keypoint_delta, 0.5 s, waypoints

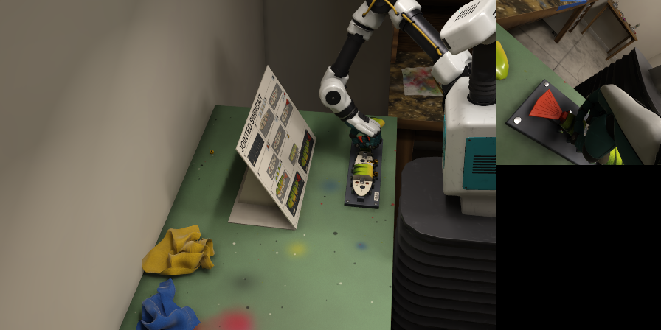R 298 1193 1531, 0 99 -10, 98 -2 -18, 0, tips 17 40 105, 20 51 106, 7 43 71, -10 40 64, -22 40 57. Base. Camera 1226, -3 63 78, 100 5 0

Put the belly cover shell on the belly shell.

R500475501485500501510500496t501488501i498516502m499500503r500500502l501500501
